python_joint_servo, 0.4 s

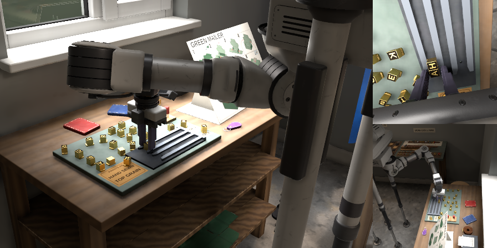R joints -54 97 107 118 92 72 24, 665 -21 46, 0 0 -100, -100 -4 0, 26. Torso joints 607. Base. Camera -117 678 618, 60 -67 -44, -73 -68 3
arm.servo_j([-0.935, 1.697, 1.864, 2.055, 1.598, 1.254, 0.422])
arm.gripper.move(0.026)
torso.move(0.607)
base.move(0.000, 0.000, 0.000)

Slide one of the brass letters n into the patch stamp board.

arm.servo_j([-0.924, 1.712, 1.839, 2.058, 1.573, 1.270, 0.390])
arm.gripper.move(0.028)
